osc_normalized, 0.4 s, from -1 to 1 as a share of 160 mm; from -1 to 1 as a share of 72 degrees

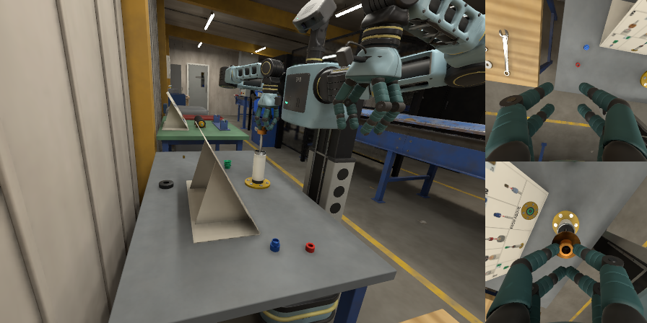R 231 15 262, 0 -1 -100, -83 -55 1, 15, tips 20 -15 131, 19 16 131, -19 6 128, -19 -7 128. L 220 499 350, 1 0 -100, 20 -98 0, 36, tips 19 26 131, 19 -26 131, -19 -26 131, -19 26 131. Base. Camera 549 858 401, -25 -92 -31, -97 24 6

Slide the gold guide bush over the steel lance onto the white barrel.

[0.001, 0.001, -0.329, 0.000, 0.000, 0.000, 0.99, 0.000, 0.000, 0.000, 0.000, 0.000, 0.000, 0.000, 0.000, 0.000, 0.000, 0.000, 0.000, 0.000, 0.000, 0.000, 0.000, 0.000, 0.000, 0.36, 0.000, 0.000, 0.000, 0.000, 0.000, 0.000, 0.000, 0.000, 0.000, 0.000, 0.000, 0.000, 0.000, 0.000, 0.000]
